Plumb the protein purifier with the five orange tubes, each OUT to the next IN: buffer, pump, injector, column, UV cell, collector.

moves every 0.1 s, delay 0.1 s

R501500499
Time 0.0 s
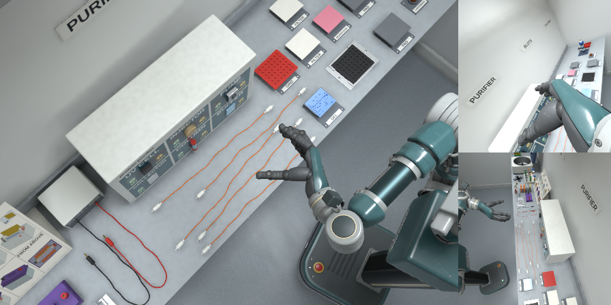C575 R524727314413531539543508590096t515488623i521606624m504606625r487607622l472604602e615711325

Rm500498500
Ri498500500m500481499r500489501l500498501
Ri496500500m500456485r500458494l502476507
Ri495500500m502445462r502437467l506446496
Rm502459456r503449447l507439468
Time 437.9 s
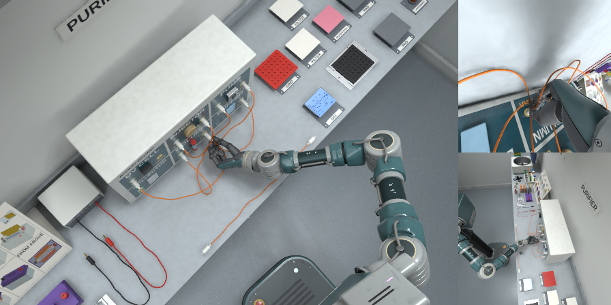C575 R490849359438510578446567449001t511540624i521554625m504558625r490540566l479539559e607795334

hold
R499499500
R498499500
Rm499501501
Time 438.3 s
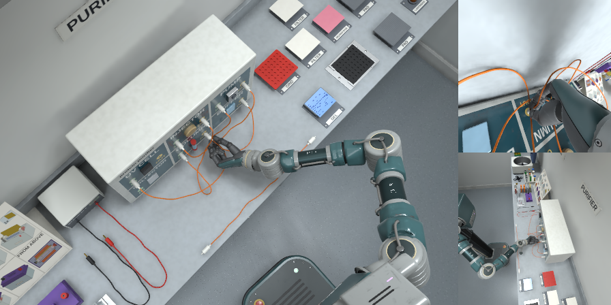C575 R490849359438510578446567448001t511540624i521554625m504558625r490540566l479539559e607795334

hold
Rm499502502
hold
Rm501503502
hold
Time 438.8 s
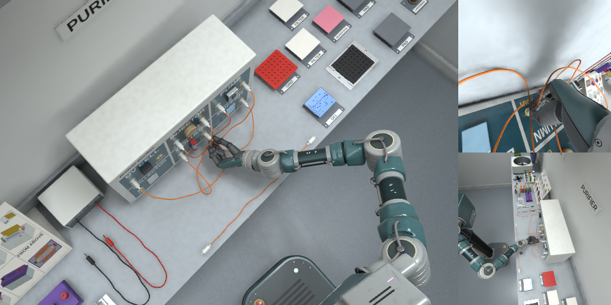C575 R490849359437510577446567448001t511540624i521554625m504558626r490540566l479539559e607795334

Rm502504501
hold
hold
Rm499502500
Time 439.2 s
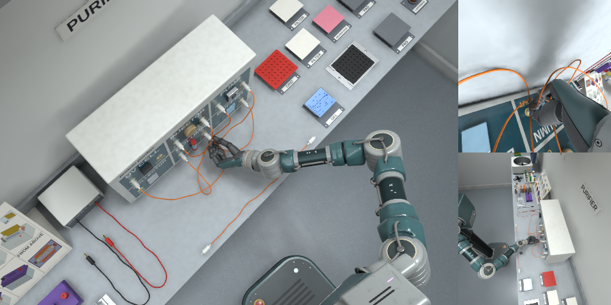C575 R490849359437510577446567448002t511540624i521554626m505559625r490540566l479539559e607795334

Rm497501500
Rm496500500
R498499498m497498501
Rm499498501
R498499498m502498502
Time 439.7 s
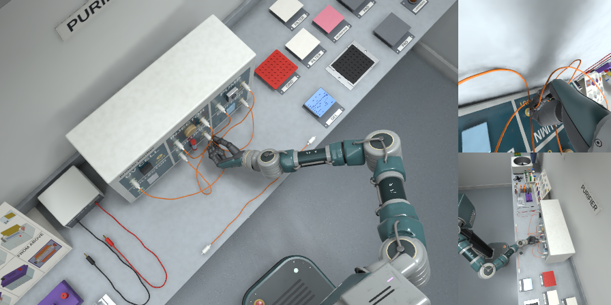C575 R489849359437510577446567448001t511540624i521554626m502558625r490540566l479539559e606795334

Rm503500502
Rm503502501
Rm504505501
R500500499m503507500
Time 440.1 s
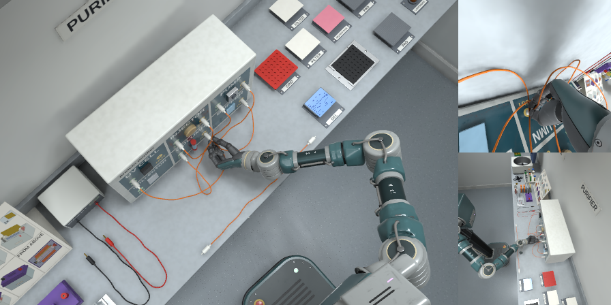C575 R489849359437510577446567448000t511540624i521554626m505556626r490540566l479539559e606795334

Rm501508500
Rm498504499
Rm497498500
Rm498495500
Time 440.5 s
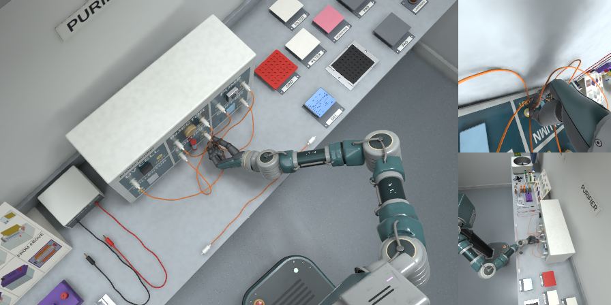C575 R489849359438510578446567449004t511540624i521554626m506563625r490540566l479539559e606795334

Rm499497500
Rm500492498
Rm500493498
hold
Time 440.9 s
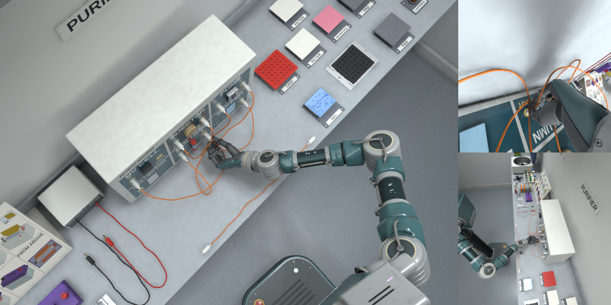C575 R489849359438510578446567449000t511540624i521554626m504556625r490540566l479539559e606795334

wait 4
Rm500499500
Rm500498500
hold
hold
R499499498m500500499
hold
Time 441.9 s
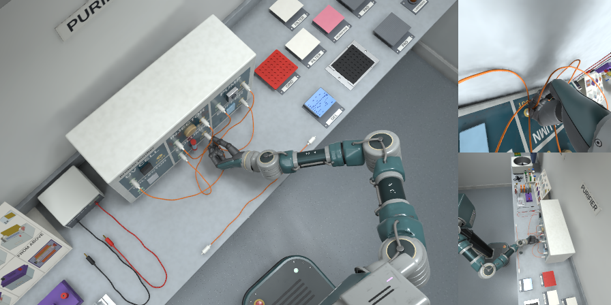C575 R489849358438510578446567449000t511540624i521554626m504552624r490540566l479539559e606795334

R498499498
hold
hold
R499499499
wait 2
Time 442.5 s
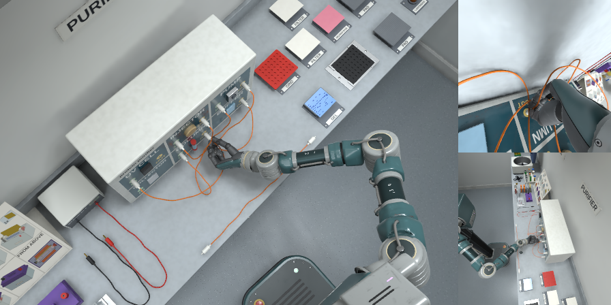C575 R489849358438510578446567449000t511540624i521554626m504552623r490540566l479539559e606795334

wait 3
R499500499
R498500500
R497499501
R496499502t501501500m500500501
R495499503t502501499m500501502
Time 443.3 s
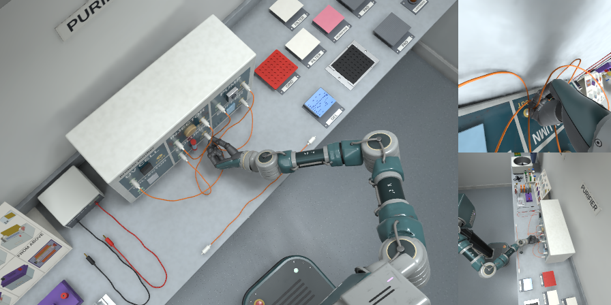C575 R488849359437510577446567448000t511539624i521554625m504552622r490540566l479539559e605795334

R495499505t503502499m500502503
Rt504503498m500504504
Rt505505499m500505505
Rt505506499m499508506
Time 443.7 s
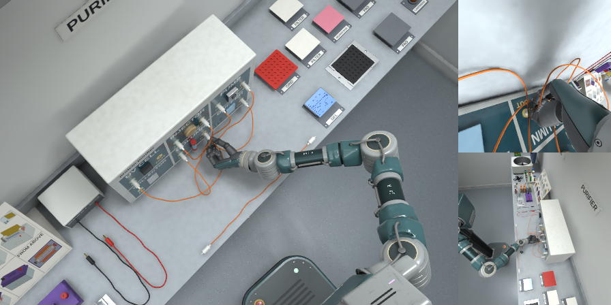C575 R487849358437510577446567448000t512538624i521554625m505549622r490540566l479539559e604795334

hold
hold
hold
hold
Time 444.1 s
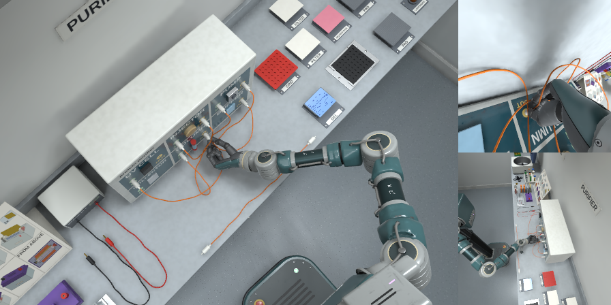C575 R487849358437510577446567448000t515540624i521554626m504549623r490540566l479539559e604795334

R497500507
hold
R496500509
R495500510
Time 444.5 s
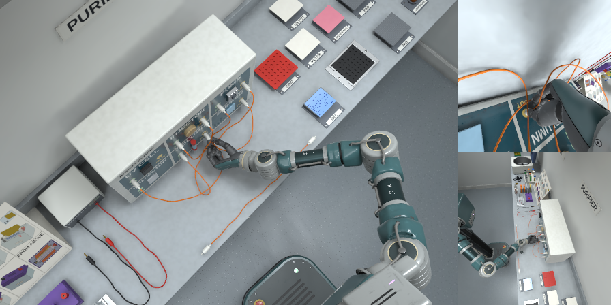C575 R487849358437510577446567448000t515540624i521554626m504549623r490540566l479539559e604795334

R494500511t500499501m500505502
R494500512t500498501m500508503
R494500512m500512505
Rm499517508
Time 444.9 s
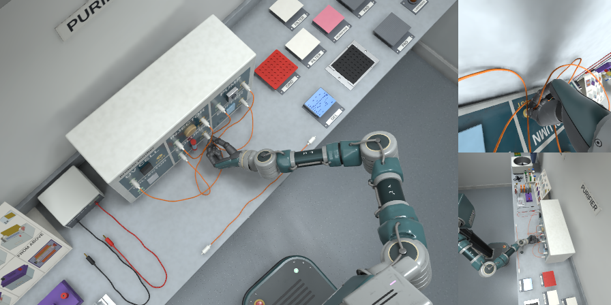C575 R487849359437510577446567448000t516539625i521554626m505548620r490540566l479539559e604795334

Ri501500499m499518508
Rt499498500m498519508
hold
Rt499501499i499499500m499502504
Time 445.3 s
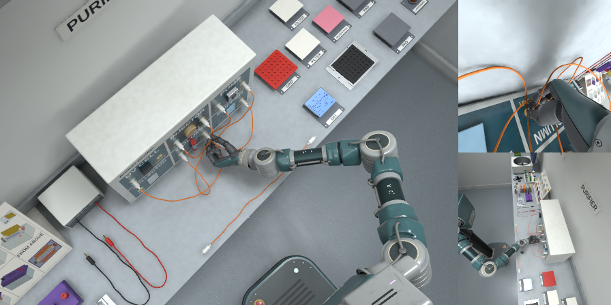C575 R487849360437510577446567448000t516538625i522555625m504550620r490540566l479539559e603795334

Rt499503499i498496500m500501504
Rt500504499i498493499m500500503
R496499506t500507499m500504505
Rt500509499i500497500m500508506
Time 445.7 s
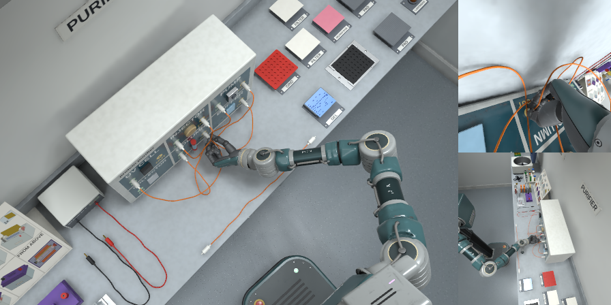C575 R486849360437510577446567448000t515537625i520552625m505546620r490540566l479539559e603795334

R497498505t499489502i499517503m500500495
R503498498t500456499i495539500m501493467
R510496488i495536498m502496454
R522489470499501501500t500477499i496524499r500500499
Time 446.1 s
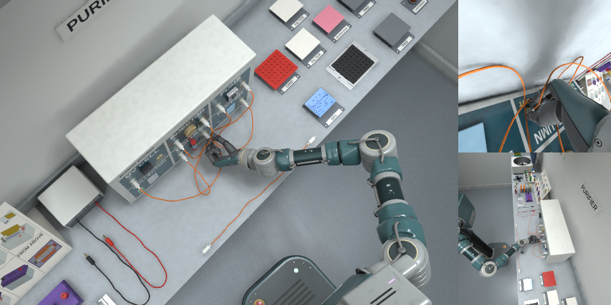C575 R487849360438510578446567448031t515513627i518577628m506540599r490540566l479539559e605795334

R531480459499504502500t500504499i499502500r500500497l500500498
R538475456497509504500t500500499i500497493r500500501l500500501
R541475459495514507500t500502498i500495491r500500501l500500501
R543479469493520510500t500502495i500496486
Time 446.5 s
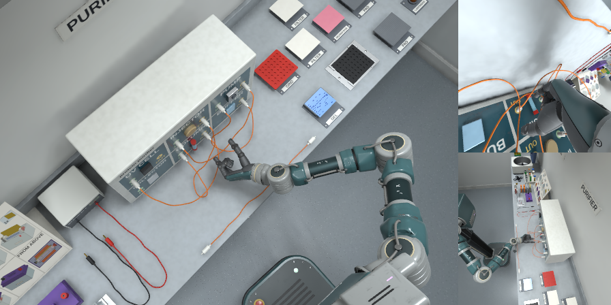C575 R502841344444510582439562451047t515502625i515584623m506544574r490540565l479539559e620797330

R544484482492524512500t500508490i501492487e528511484
R541490496491526513500t501512483i501490490e522508486
R537495506491527513500t501511486i501490496
R535499511491527513500t501511491
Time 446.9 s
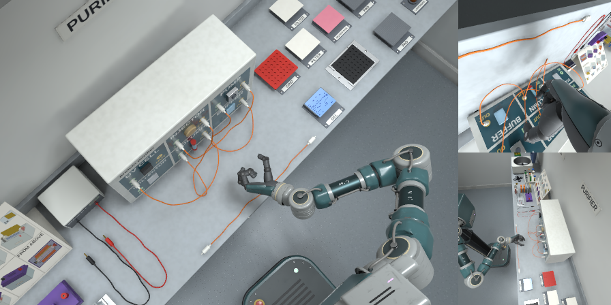C575 R521835339474515595415544470031t516513612i516575608m507544574r490540566l479539560e630801324

R534500514491526513500t501510497i501495500
R534499515491526512500t500503499
R534499515491526512500t500502499i501494498m500500498r500500498l500501498
R534501515491526512500i500498500m499500500r500501500l501500500
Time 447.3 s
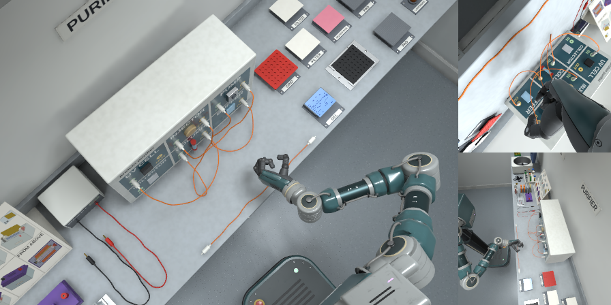C575 R536835345503526597404526496019t517523607i517569608m507544574r490540566l479539560e635803320

R535503517491526512500t501503500m500500501r500500501e510495497
R536508519491527512500t500501500i500499500m500500501r500500501l500500501
R536513521491527513500t500505499i500495498m500500498r500500498l500501498
R536519522491526513500t499500500i500500499m500499500r500500499l500501500
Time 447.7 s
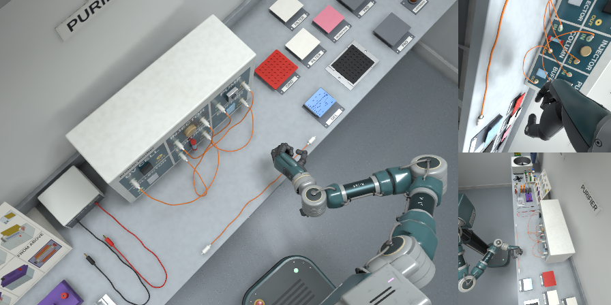C575 R552838352533543584406510532016t517524606i517567608m506544574r490540566l479539560e639802319

R536522524491525512500t500501501i499502501m500500501r500500501l500500501
R532527522492521510500
R526530520494517508500i500502501r500500501
R516529514497510504500
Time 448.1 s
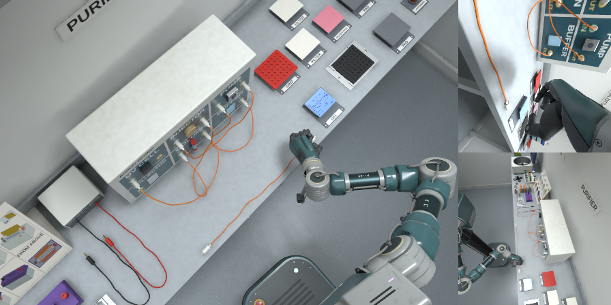C575 R569850363551562560424501565014t517526607i517567608m506544574r490540566l478539560e644801316

R506523507
R501513502
hold
hold
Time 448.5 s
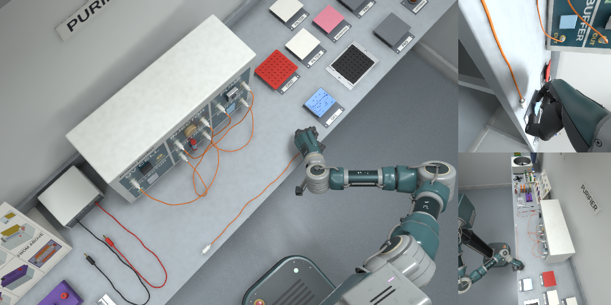C575 R572859366553564555428500569015t517526607i517568608m506544575r490540566l478539560e643803315

hold
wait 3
R499507498500500501500
R497515497500500502500e497505499
R497518497
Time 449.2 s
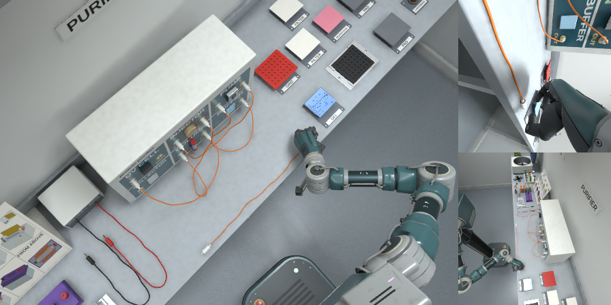C575 R572861366553565555428500569015t517526607i517568608m506544575r490540566l478539560e643804314

R498514498
R500508498
hold
hold
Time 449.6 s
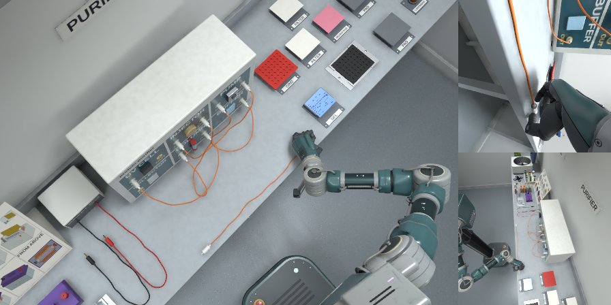C575 R571866366552565555428499569015t517526607i517568608m506544575r490540566l478539560e642806313

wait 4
Rt500505500i500495500
R500500499
Ri501495500
Ri501495500
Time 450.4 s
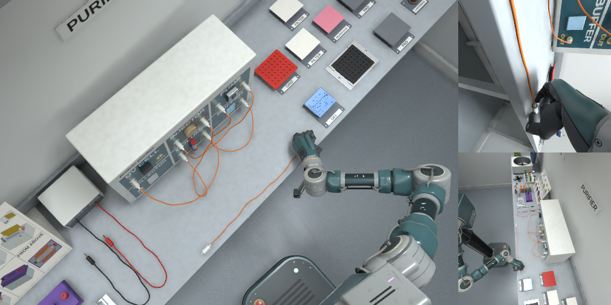C575 R571866366552565555428499569010t517529607i518564608m506544575r490540566l478539560e642806313

Rt501501500i501495500
Rt500502500i500495500
Rt500503500i500495500
Rt500504500i500495500
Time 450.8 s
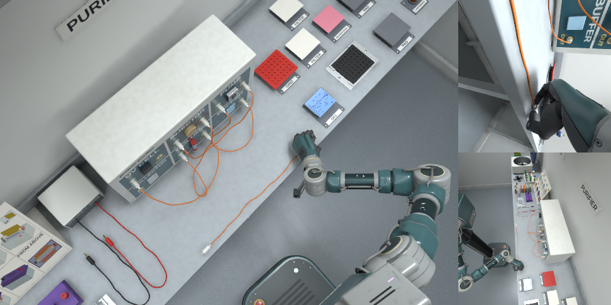C575 R571866366552565555428499569004t517532607i518559608m506544575r490540566l478539560e642806313

Rt501501498i501498498m500500499r500500499l501500499
Rt501504496i501495496m500500497r500500497l501500497
Rt501508495i502492494
Rt501505497i501495497m500500497r500500497l501500497
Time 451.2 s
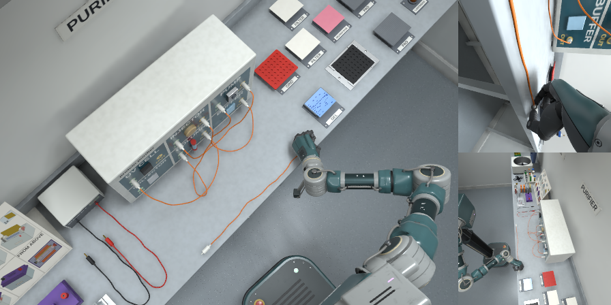C575 R571866366552565555428499569003t518533606i519558607m506544573r490540564l479539558e642806313

Rt500502499i501496498m500500497r500500497l501500497
Rm500500497r500500497
Rm500500497r500500497l500500498
Rm500500497r500500497l500500498
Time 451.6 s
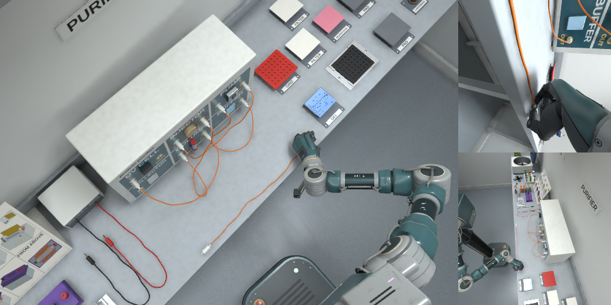C575 R571866366552565555428499569002t518533606i519558608m506544569r490540561l479539555e642806313

Rm500500497l500500498
Rt500503498i501495497m500500497r500501498l500501498
Rt500502499i500496498m500500497
Rm500501498
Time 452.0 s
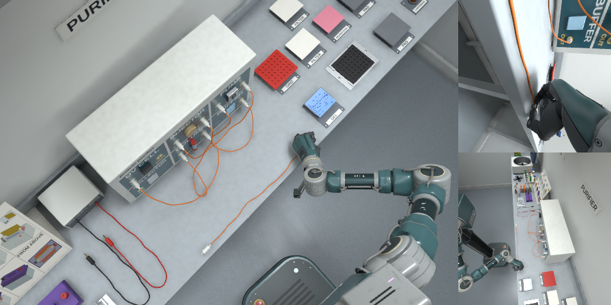C575 R571866366552565555428499569002t518534606i519558608m506544565r490541558l479540552e642806313

Rm500501498r499501499l500501499
Rm500501499
Rr500501499
Rr500502499
hold
R500495499
R499485499
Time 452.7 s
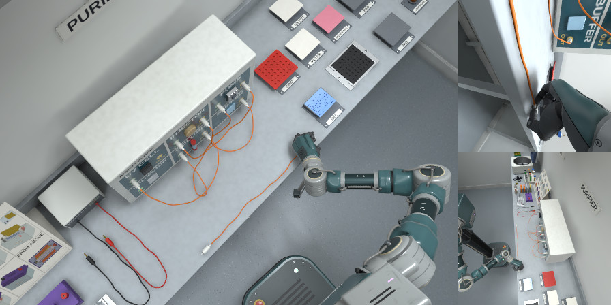C575 R571866366552565555428499569003t518534606i518558608m506545563r490543556l478541551e642806313

R495472500
R489460501501499500500
R482452502501497500500
R477448505501494499500
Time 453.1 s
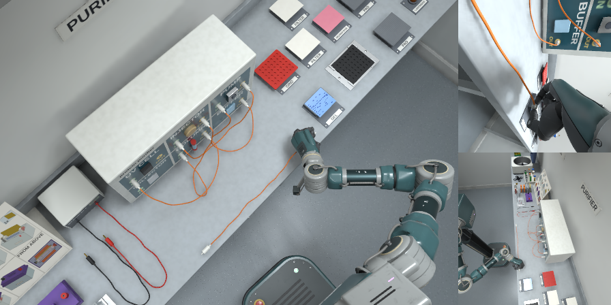C575 R568853366551565556427499568003t518533606i518558608m506545563r490543556l478541551e642803316

R474446507502493498500e490488515
R473446507503492498500e488487516
R473446506503490498500
R474447503503487498500
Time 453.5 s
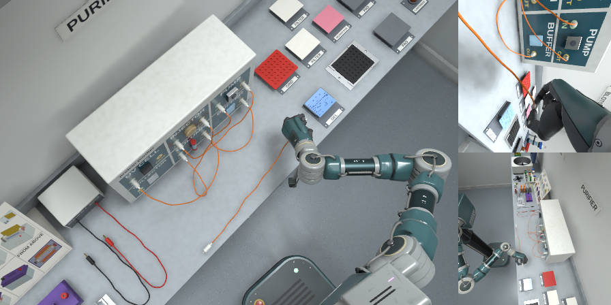C575 R557830370546562564419499559003t518533606i518558608m506545563r490543556l478541551e638798322

R474446499504485498500i501495498
R475446494505483497500t499503498i501494497
R476446492505481496500t499502499i501495498
R476446491505480496500t500503498i501494497
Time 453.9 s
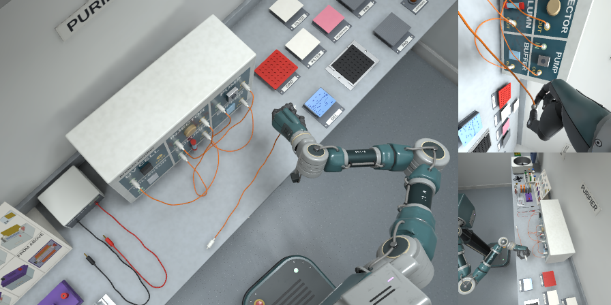C575 R544804369529555579406500535003t517534606i518558608m506545563r490543556l478541551e633791328

R476446490505480497500t500504498i501493496
R477445490505480497500t500505497
R477446489506479497500t500506497i502492495
R477447488506477496500t500507496i502491494
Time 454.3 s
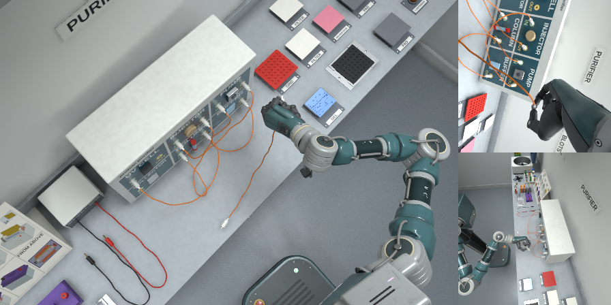C575 R533780365506546588400504505003t517534606i518558608m506545563r490543556l478541551e630783333

R478450487506475496500
R480454486507473496500t501508496i502489494
R483459485507473496500
R484462485507473496500
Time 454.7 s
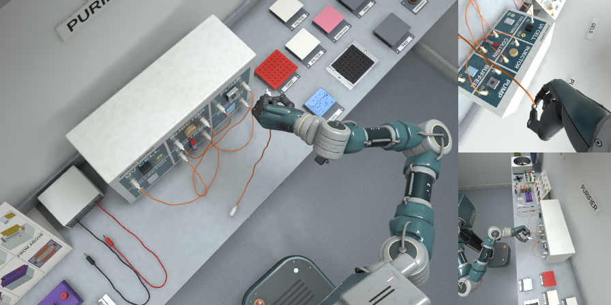C575 R524760360474538589406512468003t518534606i519558608m506545563r490543556l478541551e628774336

R485466485506474496500
R485469486506475496500
R487474488505479496500
R491480491504485497500
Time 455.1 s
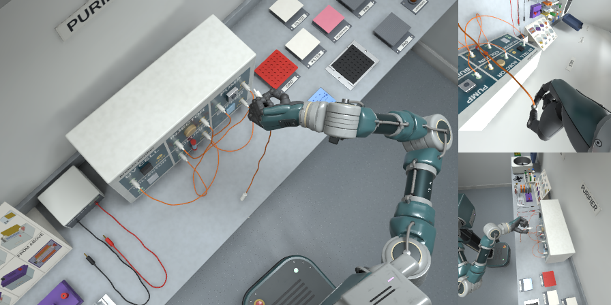C575 R517746354447533578424522439003t518534606i520558608m506545563r490543556l478541551e625769338

R494484494502491498500t500507497i501491495r500500499l500501499
R496483496501496500500t500504499i500493497
R497481497t500503499i500494497
R497479497500500500500l500500501
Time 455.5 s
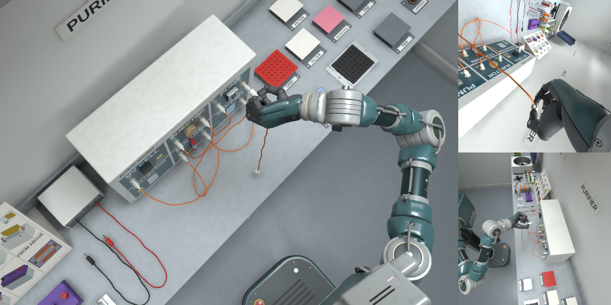C575 R515739353441532574430524433003t517533607i518557608m506545563r490543556l478542550e620766340

R496480498r500500501
R496482498
R498487498
hold
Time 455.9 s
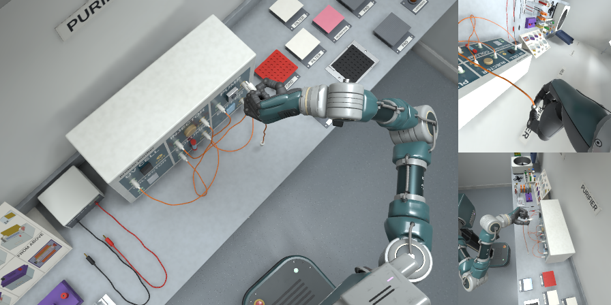C575 R513732353441532574430524433003t518533607i518557608m506545563r490543556l478542551e616763341

R500498498
hold
hold
hold
